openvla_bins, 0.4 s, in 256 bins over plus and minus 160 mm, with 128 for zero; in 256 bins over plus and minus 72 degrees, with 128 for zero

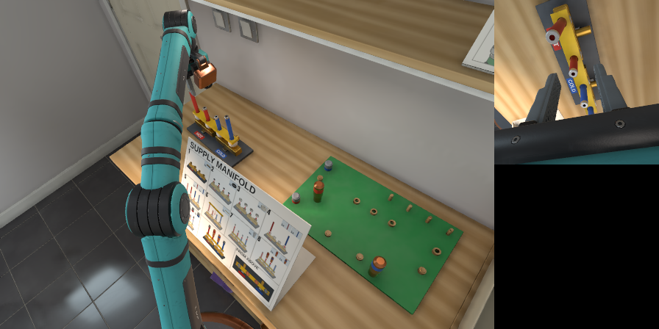R -170 -270 1030, 12 62 78, 79 -54 30, 42. Base. Camera 833, -13 -61 -78

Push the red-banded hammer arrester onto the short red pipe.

190 162 103 128 129 128 96 128 128 128
